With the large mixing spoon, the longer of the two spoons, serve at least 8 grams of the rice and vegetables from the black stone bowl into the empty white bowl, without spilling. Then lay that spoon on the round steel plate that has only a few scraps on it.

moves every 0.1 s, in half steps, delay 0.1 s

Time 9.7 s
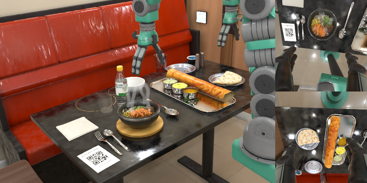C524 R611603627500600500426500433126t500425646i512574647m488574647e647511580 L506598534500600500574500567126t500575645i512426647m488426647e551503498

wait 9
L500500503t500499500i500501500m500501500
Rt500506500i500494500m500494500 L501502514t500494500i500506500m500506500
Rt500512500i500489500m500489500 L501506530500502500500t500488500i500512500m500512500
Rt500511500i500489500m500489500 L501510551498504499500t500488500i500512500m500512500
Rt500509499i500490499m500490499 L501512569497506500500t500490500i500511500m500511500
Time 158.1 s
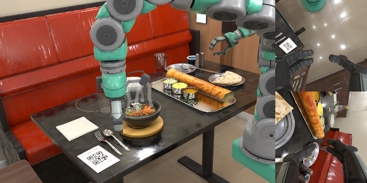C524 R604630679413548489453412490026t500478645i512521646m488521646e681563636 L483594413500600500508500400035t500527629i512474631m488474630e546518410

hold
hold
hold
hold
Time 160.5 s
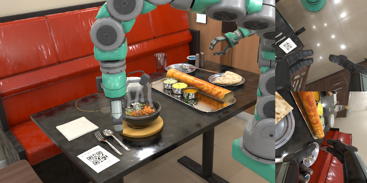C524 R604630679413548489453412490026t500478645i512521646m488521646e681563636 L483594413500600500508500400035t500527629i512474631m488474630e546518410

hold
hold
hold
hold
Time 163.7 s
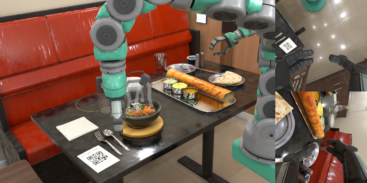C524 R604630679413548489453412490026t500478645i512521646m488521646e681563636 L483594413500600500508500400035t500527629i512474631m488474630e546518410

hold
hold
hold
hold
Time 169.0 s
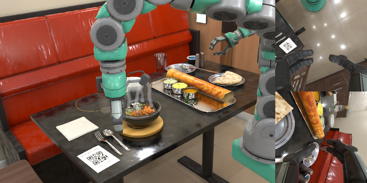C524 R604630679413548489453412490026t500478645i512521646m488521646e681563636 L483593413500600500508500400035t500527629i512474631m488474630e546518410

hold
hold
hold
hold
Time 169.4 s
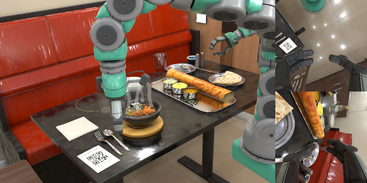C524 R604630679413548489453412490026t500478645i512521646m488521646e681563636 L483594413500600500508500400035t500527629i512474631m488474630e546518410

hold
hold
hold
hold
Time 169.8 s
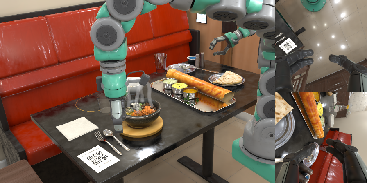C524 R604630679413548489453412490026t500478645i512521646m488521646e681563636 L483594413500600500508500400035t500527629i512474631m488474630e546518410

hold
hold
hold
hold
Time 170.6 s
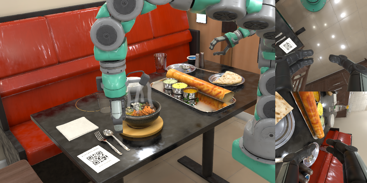C524 R604630679413548489453412490026t500478645i512521646m488521646e681563636 L483594413500600500508500400035t500527629i512474631m488474630e546518410

hold
hold
hold
hold
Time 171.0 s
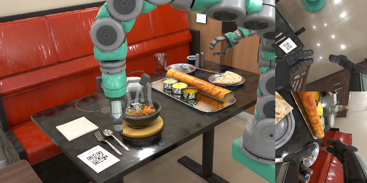C524 R604630679413548489453412490026t500478645i512521646m488521646e681563636 L483594413500600500508500400035t500527629i512474631m488474630e546518410

hold
hold
R500504503503498497500t500494500i500506500m500506500
R502508507508494494500t500492500i500508500m500508500
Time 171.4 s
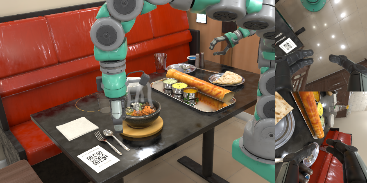C524 R604630679413548489453412490026t500478645i512521646m488521646e681563636 L483594413500600500508500400035t500527629i512474631m488474630e546518410

R501510514514490491500
R501514520519488487500
R502520523523486483500
R503524524524484481500
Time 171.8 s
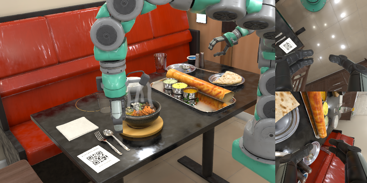C524 R605633682417555488448417478041t500470645i512528646m488528646e680564637 L483594413500600500508500400035t500527629i512474631m488474630e546518410

R502522523527484481500
R505522525527484481500
R502520525527484481500
R503522524526484483500
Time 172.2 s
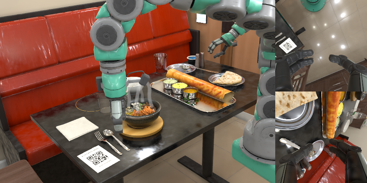C524 R606639688429570491441434454042t500470645i512529646m488529646e675567639 L483594413500600500508500400035t500527629i512474631m488474630e546518410

R503522524527484481500e486516501
R500522524527484481500
R502522523526484483500
R503520524527484481500
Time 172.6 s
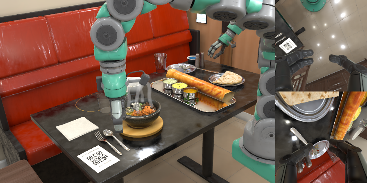C524 R606644694441580497440454435042t500470645i512529646m488529646e672571640 L483594413500600500508500400035t500527629i512474631m488474630e546518410

R503522524527484481500
R502522525527484481500
R502522525526484483500
R499522520526484483500
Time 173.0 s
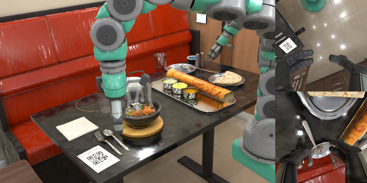C524 R608649700452588507445476420042t500470645i512529646m488529646e667573639 L483594413500600500508500400035t500527629i512474631m488474630e546518410

R500528516520488486500
R499532513515492489500
R498538509508496494500
R495542503
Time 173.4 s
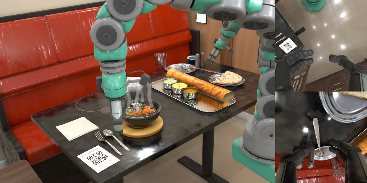C524 R608654703459590515450491414042t500470645i512529646m488529646e664575638 L483593413500600500508500400035t500527629i512474631m488474630e546518410

R495538503503500500500e497530503
R495530503
R499516502
R500504500
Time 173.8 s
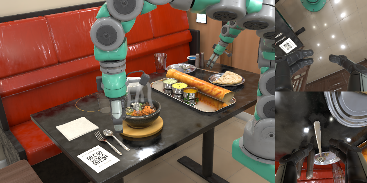C524 R606662704460590516451493413042t500470645i512529646m488529646e663581639 L483594413500600500508500400035t500527629i512474631m488474630e546518410

hold
hold
hold
hold
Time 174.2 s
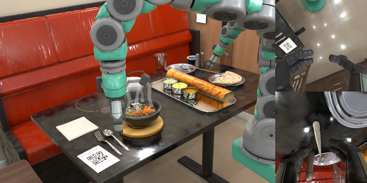C524 R606663704460590516451494413042t500470645i512529646m488529646e663582639 L483594413500600500508500400035t500527629i512474631m488474630e546518410

hold
hold
hold
hold
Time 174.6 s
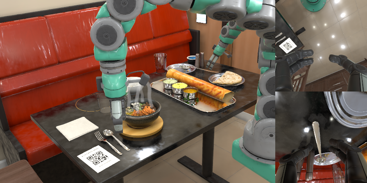C524 R606663704460590516451494413042t500470645i512529646m488529646e663581639 L483594413500600500508500400035t500527629i512474631m488474630e546518410

hold
hold
hold
hold
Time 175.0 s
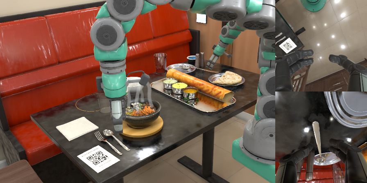C524 R606663704460590516451494413042t500470645i512529646m488529646e663581639 L483594413500600500508500400035t500527629i512474631m488474630e546518410

hold
hold
hold
hold
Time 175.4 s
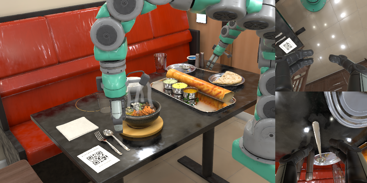C524 R606663704460590516451494413042t500470645i512529646m488529646e663582639 L483593413500600500508500400035t500527629i512474631m488474630e546518410

hold
hold
hold
hold
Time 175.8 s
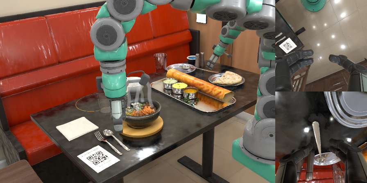C524 R606663704460590516451494413042t500470645i512529646m488529646e663581639 L483594413500600500508500400035t500527629i512474631m488474630e546518410

hold
hold
hold
hold
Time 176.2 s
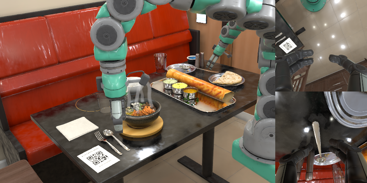C524 R606663704460590516451494413042t500470645i512529646m488529646e663581639 L483594413500600500508500400035t500527629i512474631m488474630e546518410

hold
hold
hold
hold
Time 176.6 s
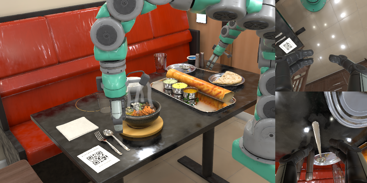C524 R606663704460590516451494413042t500470645i512529646m488529646e663582639 L483594413500600500508500400035t500527629i512474631m488474630e546518410

hold
hold
hold
hold
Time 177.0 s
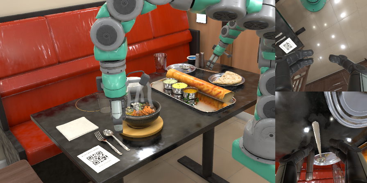C524 R606663704460590516451494413042t500470645i512529646m488529646e663581639 L483594413500600500508500400035t500527629i512474631m488474630e546518410

hold
hold
hold
hold
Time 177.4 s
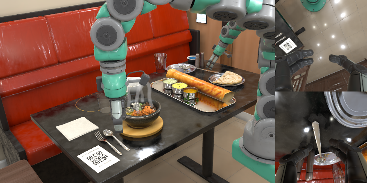C524 R606663704460590516451494413042t500470645i512529646m488529646e663582639 L483594413500600500508500400035t500527629i512474631m488474630e546518410

hold
hold
hold
hold
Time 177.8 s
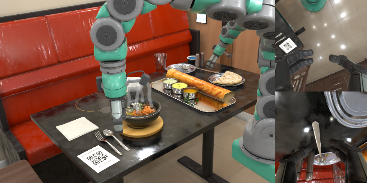C524 R606663704460590516451494413042t500470645i512529646m488529646e663581639 L483594413500600500508500400035t500527629i512474631m488474630e546518410

hold
hold
hold
hold
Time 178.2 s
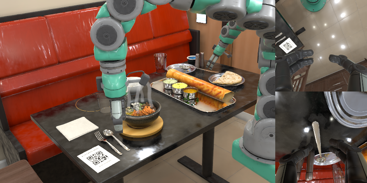C524 R606663704460590516451494413042t500470645i512529646m488529646e663582639 L483593413500600500508500400035t500527629i512474631m488474630e546518410

hold
hold
hold
hold
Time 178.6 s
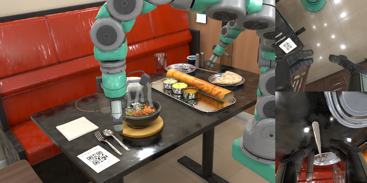C524 R606663704460590516451494413042t500470645i512529646m488529646e663581639 L483594413500600500508500400035t500527629i512474631m488474630e546518410

hold
hold
hold
hold
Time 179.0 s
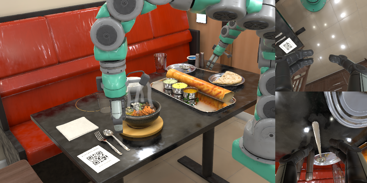C524 R606663704460590516451494413042t500470645i512529646m488529646e663581639 L483594413500600500508500400035t500527629i512474631m488474630e546518410

hold
hold
hold
hold
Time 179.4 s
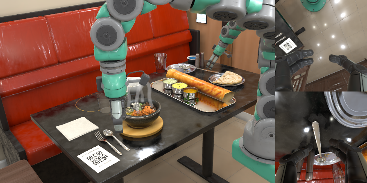C524 R606663704460590516451494413042t500470645i512529646m488529646e663582639 L483593413500600500508500400035t500527629i512474631m488474630e546518410

hold
hold
hold
hold
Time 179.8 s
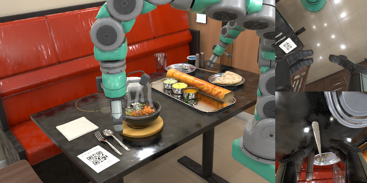C524 R606663704460590516451494413042t500470645i512529646m488529646e663581639 L483594413500600500508500400035t500527629i512474631m488474630e546518410

hold
hold
hold
hold
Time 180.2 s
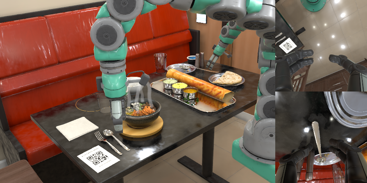C524 R606663704460590516451494413042t500470645i512529646m488529646e663581639 L483594413500600500508500400035t500527629i512474631m488474630e546518410

hold
hold
hold
hold
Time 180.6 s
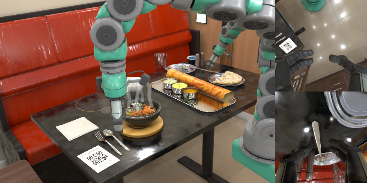C524 R606663704460590516451494413042t500470645i512529646m488529646e663581639 L483594413500600500508500400035t500527629i512474631m488474630e546518410

hold
hold
hold
hold
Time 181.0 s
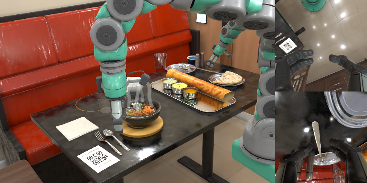C524 R606663704460590516451494413042t500470645i512529646m488529646e663581639 L483594413500600500508500400035t500527629i512474631m488474630e546518410

hold
hold
hold
hold
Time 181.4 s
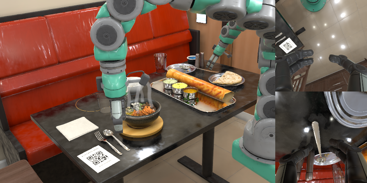C524 R606663704460590516451494413042t500470645i512529646m488529646e663581639 L483594413500600500508500400035t500527629i512474631m488474630e546518410

hold
hold
hold
hold
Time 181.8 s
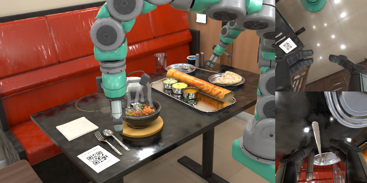C524 R606663704460590516451494413042t500470645i512529646m488529646e663582639 L483594413500600500508500400035t500527629i512474631m488474630e546518410

hold
hold
hold
hold
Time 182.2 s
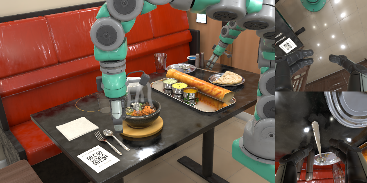C524 R606663704460590516451494413042t500470645i512529646m488529646e663581639 L483594413500600500508500400035t500527629i512474631m488474630e546518410

hold
hold
hold
hold
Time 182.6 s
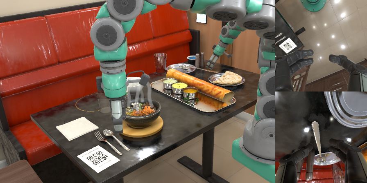C524 R606663704460590516451494413042t500470645i512529646m488529646e663581639 L483594413500600500508500400035t500527629i512474631m488474630e546518410

hold
hold
hold
hold
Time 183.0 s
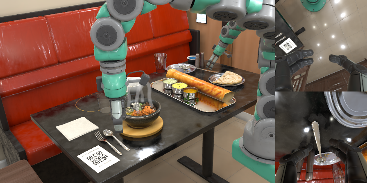C524 R606663704460590516451494413042t500470645i512529646m488529646e663581639 L483594413500600500508500400035t500527629i512474631m488474630e546518410

hold
hold
hold
hold
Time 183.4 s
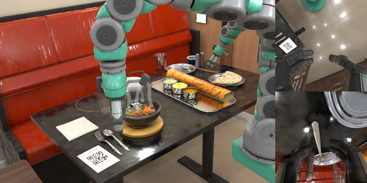C524 R606663704460590516451494413042t500470645i512529646m488529646e663581639 L483594413500600500508500400035t500527629i512474631m488474630e546518410

hold
hold
hold
hold
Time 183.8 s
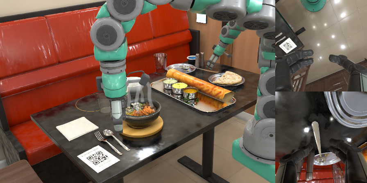C524 R606663704460590516451494413042t500470645i512529646m488529646e663581639 L483594413500600500508500400035t500527629i512474631m488474630e546518410

hold
hold
hold
hold
